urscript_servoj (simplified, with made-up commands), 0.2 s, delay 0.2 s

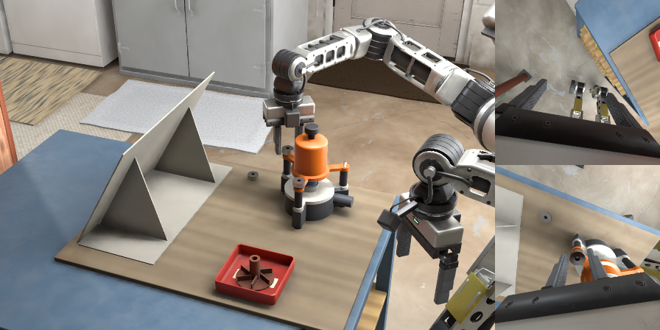R joints 125 65 -119 94 -76 92 124, 440 -374 141, 0 0 -100, -99 13 0, 36. L joints 128 44 -108 96 117 -97 49, 434 213 233, 0 0 -100, 0 -100 0, 110. Torso joints 350. Base. Camera 949 947 963, -25 -81 -52, -95 30 -1
right: servoj([2.1747, 1.1295, -2.0787, 1.6480, -1.3234, 1.6006, 2.1569])
right: rq_move(172)
left: servoj([2.2369, 0.7680, -1.8884, 1.6677, 2.0499, -1.6886, 0.8528])
left: rq_move(0)
set_torso([0.350])
set_base([0.000, 0.000, 0.0000])

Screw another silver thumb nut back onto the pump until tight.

right: servoj([2.1449, 1.1362, -2.0377, 1.6479, -1.3358, 1.6160, 1.3129])
